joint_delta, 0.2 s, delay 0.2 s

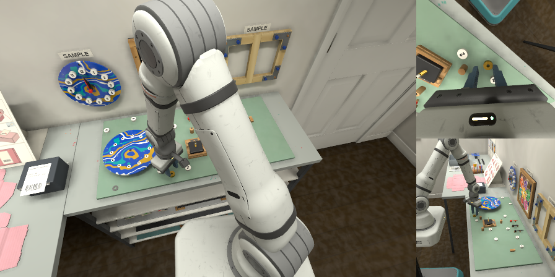R joints -36 33 129 -1 18 -11, 385 236 48, 1 0 -100, -75 66 -1, 33. Torso joints 525. Base. Head -7 53. Camera -4 142 747, 59 -7 -80, -12 -99 0

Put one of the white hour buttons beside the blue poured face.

R575466532511505611500 E500500
